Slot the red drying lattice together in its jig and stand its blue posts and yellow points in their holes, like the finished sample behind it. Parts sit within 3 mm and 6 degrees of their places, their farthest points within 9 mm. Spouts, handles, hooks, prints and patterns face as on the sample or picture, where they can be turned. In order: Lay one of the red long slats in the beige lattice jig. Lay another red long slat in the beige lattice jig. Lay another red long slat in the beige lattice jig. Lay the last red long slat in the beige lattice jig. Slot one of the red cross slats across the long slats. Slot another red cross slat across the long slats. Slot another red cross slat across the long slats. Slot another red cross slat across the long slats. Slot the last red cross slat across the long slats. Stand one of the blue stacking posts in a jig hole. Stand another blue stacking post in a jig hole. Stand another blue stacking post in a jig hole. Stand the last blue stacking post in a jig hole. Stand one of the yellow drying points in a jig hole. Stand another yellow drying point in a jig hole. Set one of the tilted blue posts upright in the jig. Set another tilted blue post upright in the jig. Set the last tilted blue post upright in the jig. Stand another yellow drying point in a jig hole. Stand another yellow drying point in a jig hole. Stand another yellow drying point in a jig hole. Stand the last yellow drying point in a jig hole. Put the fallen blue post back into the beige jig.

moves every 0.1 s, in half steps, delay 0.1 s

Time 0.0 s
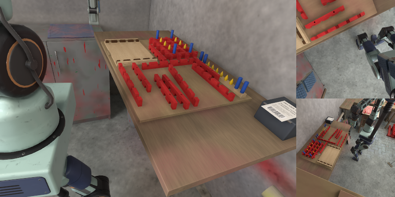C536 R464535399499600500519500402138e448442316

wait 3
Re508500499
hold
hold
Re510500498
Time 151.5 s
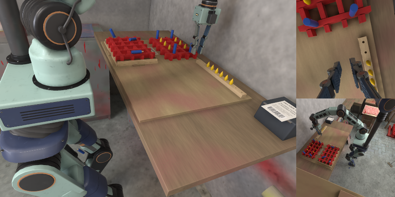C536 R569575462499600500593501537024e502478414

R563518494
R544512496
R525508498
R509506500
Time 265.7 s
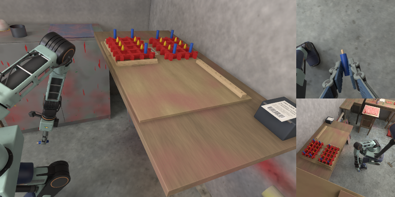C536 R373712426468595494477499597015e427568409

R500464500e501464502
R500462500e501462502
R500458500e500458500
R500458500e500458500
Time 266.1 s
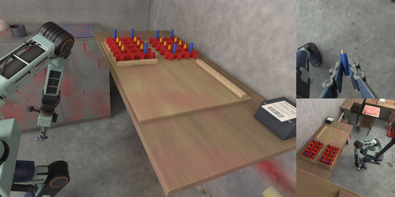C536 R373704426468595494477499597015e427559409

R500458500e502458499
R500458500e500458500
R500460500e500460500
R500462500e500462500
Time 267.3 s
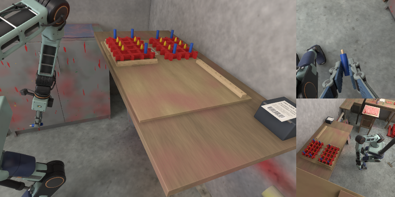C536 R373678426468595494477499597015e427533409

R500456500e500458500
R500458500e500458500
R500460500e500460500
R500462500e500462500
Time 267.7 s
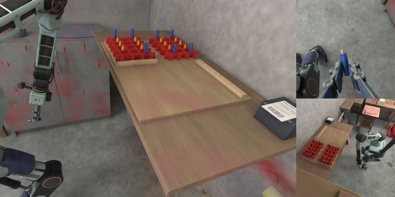C536 R373669426468595494477499597015e427524409

R500460500e502462499
R500462500e500462500
R500462500e500462500
R498464501e500464500
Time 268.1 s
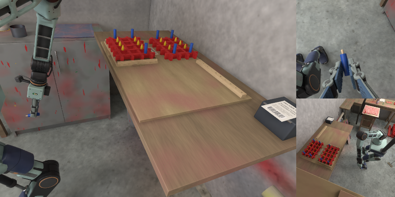C536 R373660426468595494477499597015e427516409

R500464500e500466500
R500468500e501466502
R500472500e500470504
R500478500e498476505
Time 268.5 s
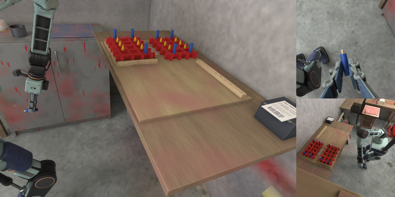C536 R373653426468595494477499597015e427508409

R500486500
hold
hold
hold
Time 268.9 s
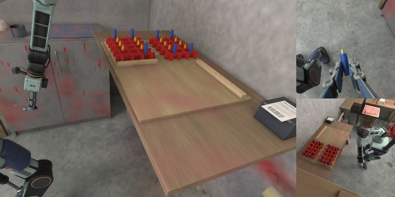C536 R373650426468595494477499597015e427505410

hold
R509482505502500495500
R520464511504500489500
R531448515507498482500
R540436517507496477500
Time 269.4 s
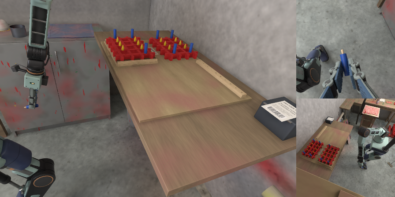C536 R375647427472596495477498597015e424499409

R546422521508496473500
R550416524509496470500
R552412525510496467500
R552414523511496469500
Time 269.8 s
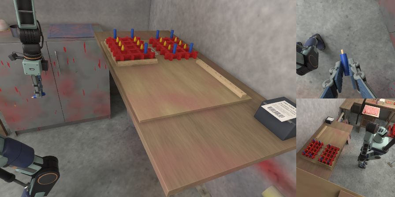C536 R385631431491600502474496597015e409479403

R552412525511496469500
R552412525510496467500
R552414523510496467500
R554412524510496467500
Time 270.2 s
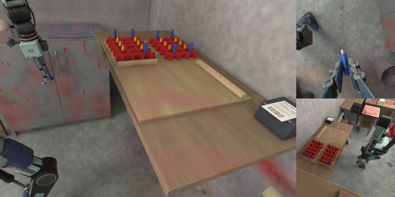C536 R397612436513599510470495595015e395464392

R557414525511496469500
R560416526511496469500
R563418525510496467500
R565422524510496467500
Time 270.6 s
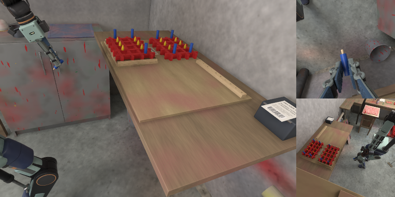C536 R409593441535592518466495594015e388456380

R570426526512496468500
R575430526512496468500e483488481
R578436525511496469500
R584442522510496467500
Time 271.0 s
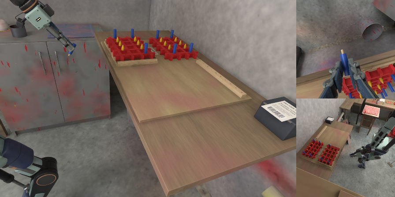C536 R424577447554580526462495592015e385452374

R590452522512496468500
R594462520512496468500
R596476519511496469500
R600488519511496469500
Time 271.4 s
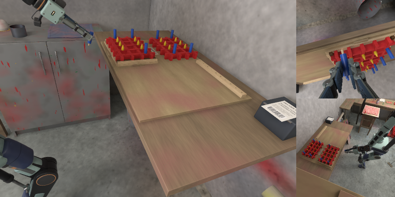C536 R443566451570563534459497591015e384453375

R603498516511496469500
R602506514511496469500
R588514512507496482500e520542557
R577520510503498492500
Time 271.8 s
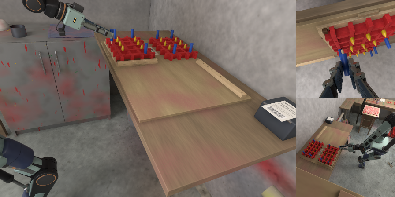C536 R465565455581543540456500590015e387460387

R557528506
R538534503
R518532501
R504522500
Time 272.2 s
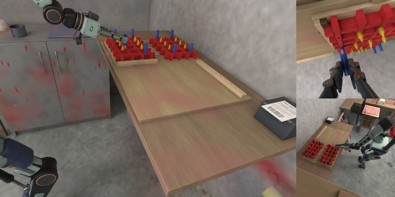C536 R478570457582540541455500589015e392467395

hold
hold
hold
R499510498
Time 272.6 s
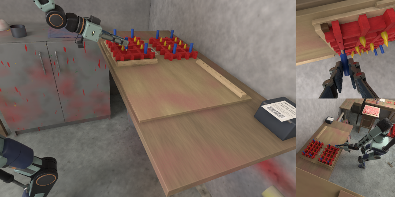C536 R479573457582540541455500589015e393469397

R499516498
R499518498
R497516499
R498512501
